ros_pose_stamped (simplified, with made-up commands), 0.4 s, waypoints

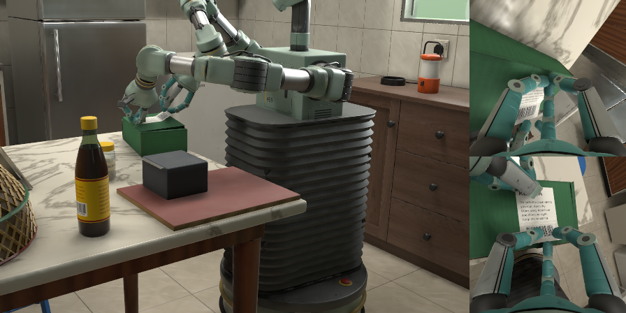R 473 -72 115, 48 -35 -80, -61 -79 -2, 18, tips 0 -17 146, 14 9 146, -15 9 146. L 579 -68 89, 0 -60 -80, 87 -40 30, 0, tips 0 9 146, 3 -4 144, -9 -3 147. Base. Camera 1167 1528 453, -49 -83 -27, -86 50 2
right_pose: {position: {x: 0.4725, y: -0.0722, z: 0.1155}, orientation: {x: 0.897, y: -0.311, z: 0.300, w: 0.091}}
right_gripper: {position: 0.0181}
right_thumb: {thumb_x: 0.0000, thumb_y: -0.0167, thumb_z: 0.1464}
right_index: {index_x: 0.0145, index_y: 0.0087, index_z: 0.1464}
right_middle: {middle_x: -0.0151, middle_y: 0.0089, middle_z: 0.1465}
left_pose: {position: {x: 0.5790, y: -0.0683, z: 0.0889}, orientation: {x: 0.821, y: 0.477, z: -0.157, w: 0.274}}
left_gripper: {position: 0.0000}
left_thumb: {thumb_x: 0.0000, thumb_y: 0.0087, thumb_z: 0.1455}
left_index: {index_x: 0.0027, index_y: -0.0037, index_z: 0.1435}
left_middle: {middle_x: -0.0095, middle_y: -0.0029, middle_z: 0.1468}
base: {forward: 0.0000, left: 0.0000, turn_left: 0.000}

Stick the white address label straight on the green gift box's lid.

right_pose: {position: {x: 0.4741, y: -0.0739, z: 0.1033}, orientation: {x: 0.938, y: -0.314, z: 0.144, w: 0.043}}
right_gripper: {position: 0.0182}
right_thumb: {thumb_x: 0.0000, thumb_y: -0.0163, thumb_z: 0.1461}
right_index: {index_x: 0.0143, index_y: 0.0081, index_z: 0.1462}
right_middle: {middle_x: -0.0152, middle_y: 0.0088, middle_z: 0.1464}
left_pose: {position: {x: 0.5803, y: -0.0678, z: 0.0835}, orientation: {x: 0.820, y: 0.476, z: -0.158, w: 0.275}}
left_thumb: {thumb_x: 0.0000, thumb_y: 0.0065, thumb_z: 0.1445}
left_index: {index_x: 0.0066, index_y: -0.0026, index_z: 0.1445}
left_middle: {middle_x: -0.0054, middle_y: -0.0019, middle_z: 0.1449}
